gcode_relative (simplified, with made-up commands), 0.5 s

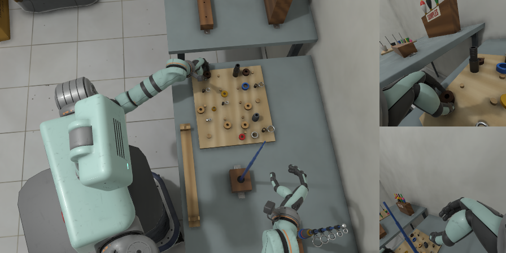R 516 -174 411, 4 87 -50, 100 -5 -1, 38, tips 13 14 104, 18 65 105, 3 65 106. L 540 347 25, 36 -28 -89, -63 -78 0, 15, tips 13 -20 104, 13 -59 105, 5 -37 62. Base. Camera 225 -274 1305, 12 32 -94, 93 -37 0

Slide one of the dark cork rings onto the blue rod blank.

T2 G91 G1 X0.0 Y0.0 Z0.0 A0.0 B0.0 C0.0 S0.0
T2 M100 (thumb) 0.1 -5.1 -0.9
T2 M100 (index) 1.0 4.2 -0.7
T2 M100 (middle) 0.1 0.1 -5.4
